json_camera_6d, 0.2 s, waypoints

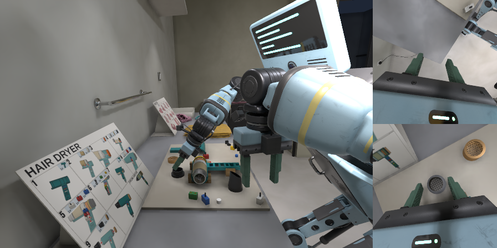R -33 172 815, -49 78 38, 33 -24 91, 63. L 168 125 426, 6 97 24, 99 -9 13, 58. Base. Camera 424, -5 -97 -23
{"right": {"position": [-0.033, 0.172, 0.815], "rotation": [-0.806, -0.574, 0.142, 0.330, -0.238, 0.913], "gripper": 0.063}, "left": {"position": [0.168, 0.125, 0.426], "rotation": [-0.149, -0.225, 0.963, 0.987, -0.090, 0.132], "gripper": 0.058}, "base": [0.000, 0.000, 0.000]}

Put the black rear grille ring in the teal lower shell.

{"right": {"position": [-0.033, 0.179, 0.817], "rotation": [-0.806, -0.574, 0.143, 0.331, -0.238, 0.913], "gripper": 0.063}, "left": {"position": [0.168, 0.125, 0.426], "rotation": [-0.149, -0.225, 0.963, 0.987, -0.090, 0.132], "gripper": 0.058}, "base": [0.000, 0.000, 0.000]}
